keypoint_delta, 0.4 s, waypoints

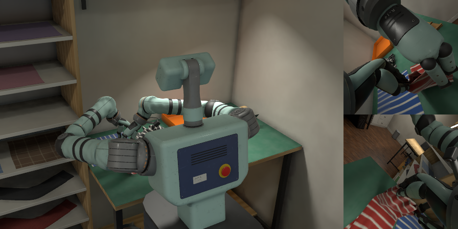R -160 881 1461, 0 100 0, -88 0 -48, 0, tips 13 46 103, 18 56 105, 4 56 104. L -197 882 1532, -8 99 -7, -74 -11 -66, 0, tips 12 -24 104, 18 -35 103, 4 -35 103. Base. Camera 1013, 1 44 90, 100 -2 0

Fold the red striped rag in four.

R520519510480501488480497488t502511494i499490497m500497499 L514519508491497492492499491t502485495i498507497m500502499 B500500500
